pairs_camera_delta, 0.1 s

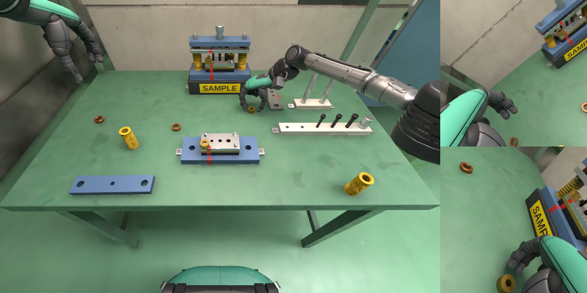R 116 -146 670, 0 62 78, -86 -39 32, 38, tips 15 20 124, 24 73 125, 6 73 125, -10 40 66, -21 39 60. L -286 -173 394, 0 63 78, 0 78 -63, 71, tips 15 -4 124, 24 -89 125, 6 -89 125, -10 -40 66, -21 -39 59. Base. Head 0 44. Camera 463, 0 -62 -79

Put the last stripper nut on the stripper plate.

R: position x=+0 y=+6 z=+9 rotation rx=+0.4 ry=+0.1 rz=-0.1 grip=+1 thumb thumb_x=+0 thumb_y=+0 thumb_z=+0 index index_x=+0 index_y=+0 index_z=+0 middle middle_x=+0 middle_y=+0 middle_z=+0 ring ring_x=+0 ring_y=+0 ring_z=+0 little little_x=+0 little_y=+0 little_z=+0 | L: position x=+0 y=+0 z=+1 grip=-1 thumb thumb_x=+0 thumb_y=+0 thumb_z=+0 index index_x=+0 index_y=+0 index_z=+0 middle middle_x=+0 middle_y=+0 middle_z=+0 ring ring_x=+0 ring_y=+0 ring_z=+0 little little_x=+0 little_y=+0 little_z=-1 | base forward=+0 left=+0 turn_left=+0.0
